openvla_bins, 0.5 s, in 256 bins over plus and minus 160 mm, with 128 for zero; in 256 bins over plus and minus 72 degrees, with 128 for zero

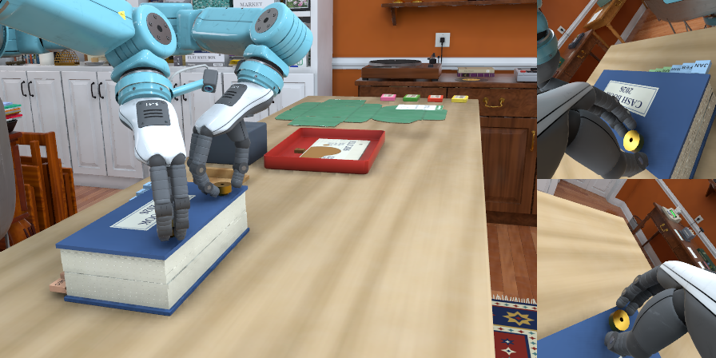R -112 47 646, 2 96 27, 24 26 -94, 33, tips 15 23 124, 24 71 125, 7 71 125. L -63 4 793, 2 96 27, 71 -20 67, 32, tips 15 -23 124, 24 -70 125, 7 -70 125. Base. Camera 309, -2 -96 -27

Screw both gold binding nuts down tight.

128 128 128 127 65 110 88 128 128 128 128 128 128 128 128 128 127 128 128 127 66 110 86 128 128 128 128 128 128 128 128 128 128 128 128
